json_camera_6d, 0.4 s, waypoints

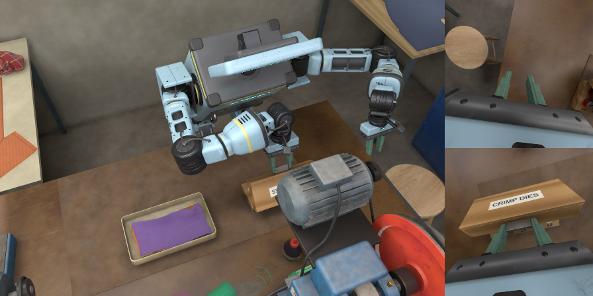R 204 64 1348, 10 79 61, -94 28 -21, 50. L 556 5 1426, 11 79 60, -93 30 -22, 32. Base. Camera 1239, -1 -62 -78
{"right": {"position": [0.204, 0.064, 1.348], "rotation": [0.338, 0.545, -0.768, -0.936, 0.283, -0.210], "gripper": 0.050}, "left": {"position": [0.556, 0.005, 1.426], "rotation": [0.355, 0.533, -0.768, -0.929, 0.296, -0.224], "gripper": 0.032}, "base": [0.000, 0.000, 0.000]}

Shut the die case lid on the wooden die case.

{"right": {"position": [0.197, 0.058, 1.367], "rotation": [0.338, 0.538, -0.772, -0.935, 0.283, -0.212], "gripper": 0.046}, "left": {"position": [0.556, 0.005, 1.427], "rotation": [0.353, 0.533, -0.769, -0.929, 0.301, -0.218], "gripper": 0.032}, "base": [-0.001, 0.000, 0.000]}
